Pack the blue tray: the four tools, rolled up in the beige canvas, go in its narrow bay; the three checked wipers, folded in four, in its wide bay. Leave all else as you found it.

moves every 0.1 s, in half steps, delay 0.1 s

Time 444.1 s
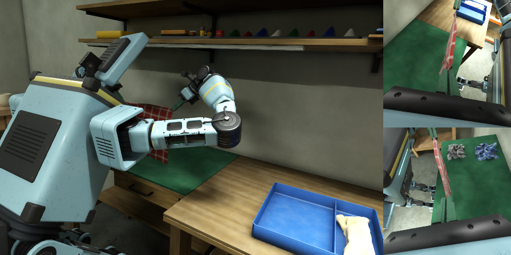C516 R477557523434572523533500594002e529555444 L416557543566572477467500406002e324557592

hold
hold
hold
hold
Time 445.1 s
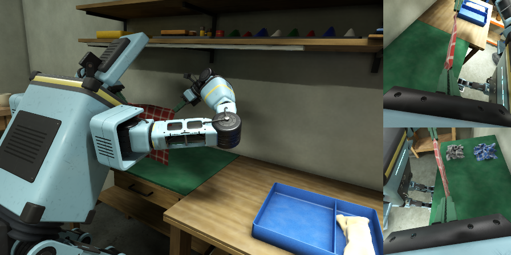C516 R481560527433570523533501594002e529557447 L421560548567570477467500405002e325561592

R523532540498500496500 L522528541501498502500
R519538540499500492500 L517534541503498507500
R516538539497500488500 L517538541505500511500
R516538539495500489500e496496532 L514540539505500511500
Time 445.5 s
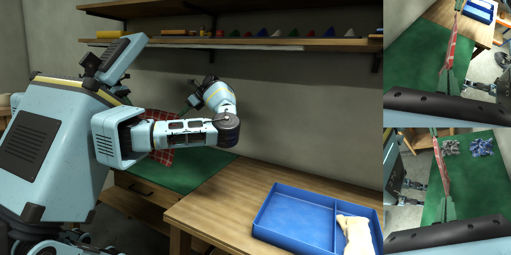C516 R485567536436574522533500594002e529558454 L425567557564574478468499405002e327565593

R517540541495500489500 L514540539505500511500
R516538539497500488500 L514538539505500511500
R516538539497500488500 L515538541505500511500
R517538541497500488500 L513538542504500509500e511502500
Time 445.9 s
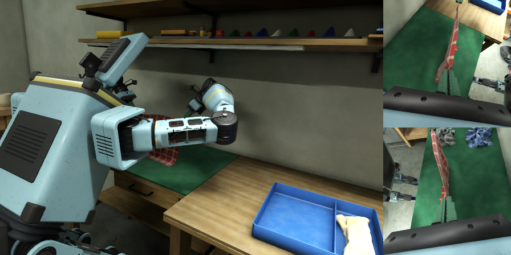C516 R489576545443580519532500595002e528558462 L428576566557580480467500405002e330567593

R515538541497500488500 L513536542504500509500
R513536540498500490500 L513534542504498509500
R515538541496502491500 L514538539504498509500
R517536541496502491500 L513536542504500509500
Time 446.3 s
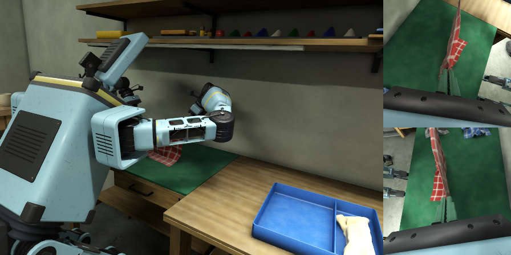C516 R492584554449584517533501594002e526559471 L432584575551584482468500405002e333569593

R515536541498500490500 L513536542504500509500
R515536541497500488500e487500536 L513536540504500509500
R514534538498500490500e487498536 L512532538504500509500
R511526532499500492500e488498529 L510528535503500507500
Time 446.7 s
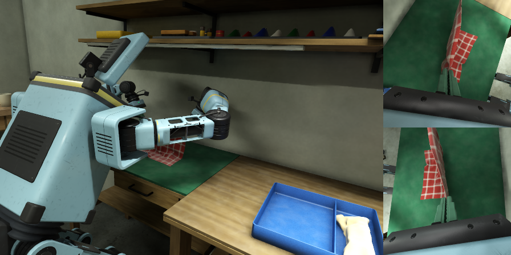C516 R495592563455588515533500595002e523560479 L435592584545588484468500405002e338570593

R509522527497500493500 L509522527502500506500
R508516518 L506516519502498506500
R504508509 L504508509
R501502502501500497500 L501502502
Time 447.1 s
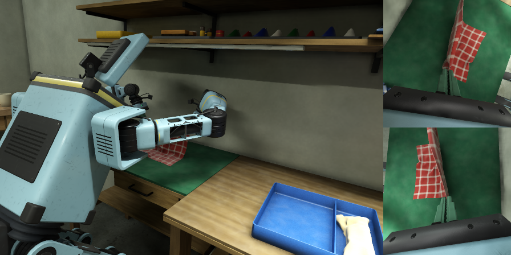C516 R497596568458590514533501595002e521560484 L436596589542590486468500405002e340571593

R500500500
hold
hold
hold
R493506488502502499500 L496508495502504499500
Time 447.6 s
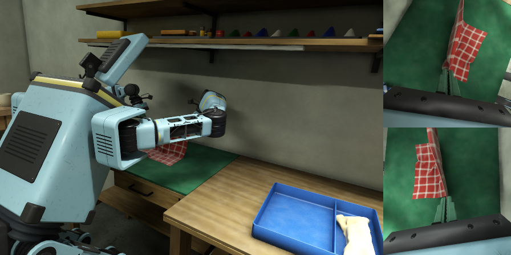C516 R497596568459590514533500595002e521560484 L436596589542590486468500405002e340571593

R485514474506506498500 L491516489506506500500
R482518467507508495500 L489520483508506499500
R480518463507506495500 L490522481508506499500
R478520464506506498500 L489524483506508500500e482504499
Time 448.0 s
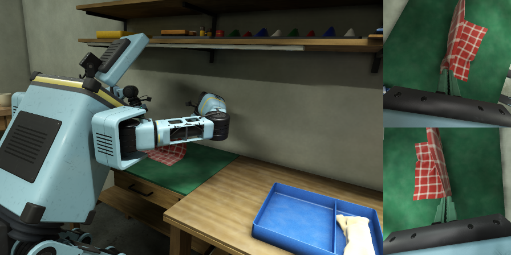C516 R493599562462590519537495593002e525562474 L434599586542590488464504407002e337573593

R478522464506506498500 L487524484508508499500
R478520464507506495500 L488524481508508499500
R479522461507508495500 L488526481508506499500
R480522463507508495500 L489524483508506499500
